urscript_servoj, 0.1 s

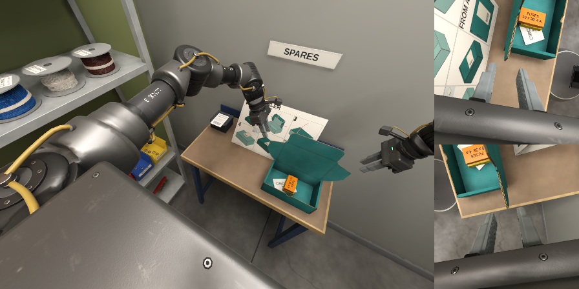R joints 97 20 -126 51 -54 41 -139, 682 -261 259, 0 31 -95, 100 0 0, 31. L joints 92 15 -119 54 -41 38 -125, 679 120 238, 0 -50 -87, -100 -1 0, 30. Torso joints 930. Base. Camera 115 40 771, 54 34 -77, 53 -85 0
servoj([1.6975, 0.3564, -2.2045, 0.8834, -0.9381, 0.7099, -2.4333]) # right
rq_move(184) # right
servoj([1.6036, 0.2634, -2.0816, 0.9501, -0.7222, 0.6602, -2.1737]) # left
rq_move(185) # left
set_torso([0.930])
set_base([0.000, 0.000, 0.0000])

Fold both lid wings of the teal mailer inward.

servoj([1.6751, 0.3454, -2.2042, 0.8746, -0.9220, 0.7017, -2.4329]) # right
servoj([1.5851, 0.2561, -2.0790, 0.9485, -0.7117, 0.6447, -2.1706]) # left
set_base([0.000, 0.000, -0.0003])
